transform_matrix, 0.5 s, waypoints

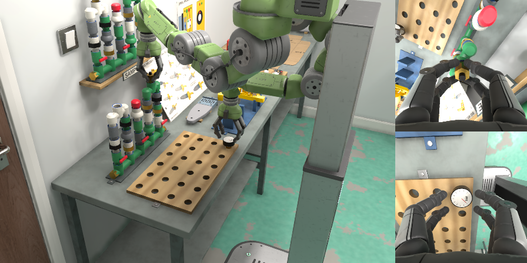R 292 -185 60, 0 0 -100, -100 0 0, 51, tips 18 -34 147, 18 34 147, -18 34 147, -18 -34 147. L 602 -110 289, 0 0 -100, 89 46 0, 7, tips 18 12 146, 18 -11 146, -18 -11 146, -18 12 146. Base. Camera -180 1073 904, 37 -76 -53, -90 -44 0
right matrix: -0.001 -1.000 0.000 0.292 -1.000 0.001 0.003 -0.185 -0.003 0.000 -1.000 0.060; gripper: 0.051; thumb: 0.018 -0.034 0.147; index: 0.018 0.034 0.147; middle: -0.018 0.034 0.147; ring: -0.018 -0.034 0.147
left matrix: -0.457 0.889 0.002 0.602 0.889 0.457 -0.002 -0.110 -0.003 0.001 -1.000 0.289; gripper: 0.007; thumb: 0.018 0.012 0.146; index: 0.018 -0.011 0.146; middle: -0.018 -0.011 0.146; ring: -0.018 0.012 0.146
base: 0.000 0.000 0.000

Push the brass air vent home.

right matrix: -0.001 -1.000 0.001 0.291 -1.000 0.001 0.001 -0.185 -0.001 -0.001 -1.000 0.060
left matrix: -0.498 0.867 0.000 0.595 0.867 0.498 0.004 -0.100 0.004 0.002 -1.000 0.319; gripper: 0.012; thumb: 0.018 0.014 0.147; index: 0.018 -0.015 0.147; middle: -0.018 -0.015 0.147; ring: -0.018 0.014 0.147
